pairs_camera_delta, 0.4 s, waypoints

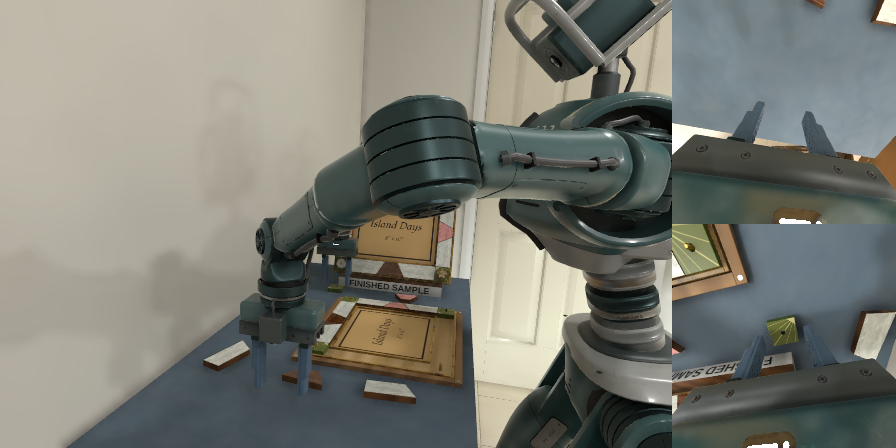R 1 157 1341, -4 98 18, -97 -8 23, 54. L -79 226 672, -4 98 18, 96 8 -25, 54. Base. Camera 430, 4 -98 -18

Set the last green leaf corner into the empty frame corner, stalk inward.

R: position x=+0 y=+16 z=+2 | L: position x=+0 y=+0 z=+0 rotation rx=+0.0 ry=+0.0 rz=+0.3 | base forward=+0 left=+0 turn_left=+0.0
